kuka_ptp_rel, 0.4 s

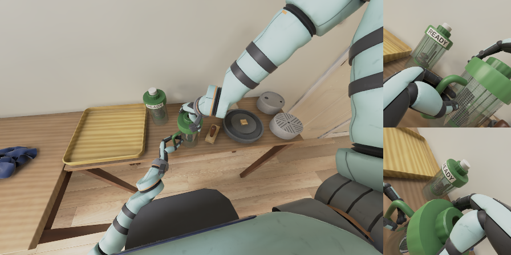R joints 133 43 -137 130 40 -39 133, 422 -80 157, 2 0 -100, 90 44 1, 81, tips 11 -19 98, 18 95 102, 3 89 105. L joints -3 13 -42 116 -31 -23 133, 384 -32 88, 38 -92 -9, -92 -38 0, 4, tips 12 -31 104, 18 -48 105, 3 -48 105. Torso joints 267. Base. Camera 116 -16 564, 55 -13 -82, -21 -98 2

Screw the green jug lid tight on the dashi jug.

R: PTP_REL {A1 2.10, A2 -7.00, A3 2.06, A4 -0.48, A5 19.06, A6 -12.48, A7 15.36}
R: SET_thumb({thumb_x 0.7, thumb_y 4.7, thumb_z 1.1})
R: SET_index({index_x -0.5, index_y -3.8, index_z 0.3})
R: SET_middle({middle_x 0.2, middle_y -2.1, middle_z -0.1})
L: PTP_REL {A1 0.12, A2 -0.04, A3 0.01, A4 -0.14, A5 0.06, A6 -0.02, A7 0.02}
L: GRIP(4.3)
